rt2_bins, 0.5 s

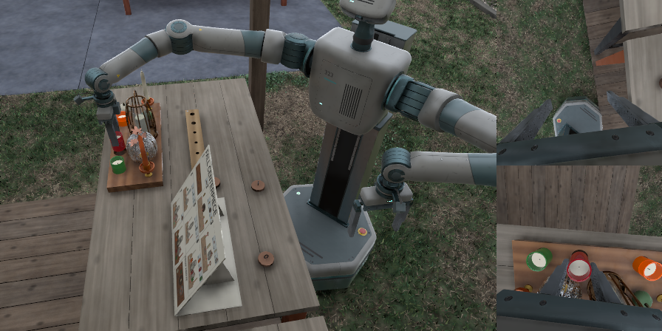R 671 -626 96, -1 1 -100, -70 -72 0, 49. L 464 349 146, 0 2 -100, 74 -67 -1, 128. Base. Camera 1237 485 1065, -56 -45 -70, -63 77 2

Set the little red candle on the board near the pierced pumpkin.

0 128 128 126 128 128 126 177 128 128 128 128 128 128 1 128 128 128
